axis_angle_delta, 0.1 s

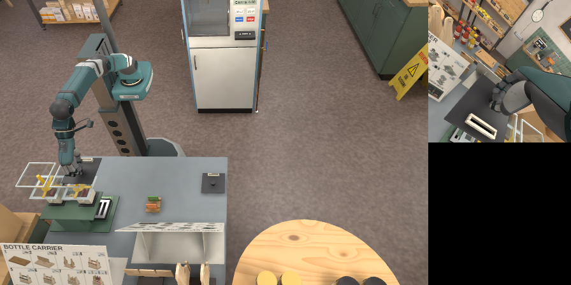R 64 -749 1189, 2 0 -100, -4 -100 0, 18, tips 15 30 124, 24 62 126, 6 63 125. Base. Camera 660 -1352 2067, -7 64 -76, 100 4 -5

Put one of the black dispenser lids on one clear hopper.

position: 0.0 0.0 0.0; rotation: 0.13 -0.70 0.70 0.1; gripper: 0.2; thumb: 0.2 1.2 -0.3; index: -0.1 -0.7 -0.2; middle: 0.0 -0.4 -0.1
base: -6.1 0.0 0.0
